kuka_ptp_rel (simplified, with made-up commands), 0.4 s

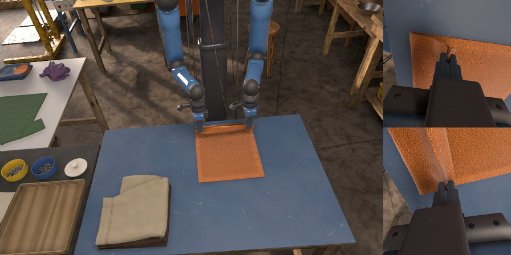R joints -18 -7 112 -2 -99 -72, 399 -120 883, 10 0 -100, 100 -1 10, 5. L joints -17 -7 112 -2 -99 106, 400 125 883, 10 0 -99, 99 0 10, 5. Torso joints 760. Base. Camera 1397 -118 1911, -70 -3 -71, 4 100 -8

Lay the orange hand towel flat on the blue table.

R: PTP_REL {A1 2.11, A2 5.73, A3 -10.42, A4 1.55, A5 0.95, A6 -2.01}
R: GRIP(0.0)
L: PTP_REL {A1 1.56, A2 5.69, A3 -10.19, A4 0.80, A5 0.82, A6 -1.34}
L: GRIP(4.1)
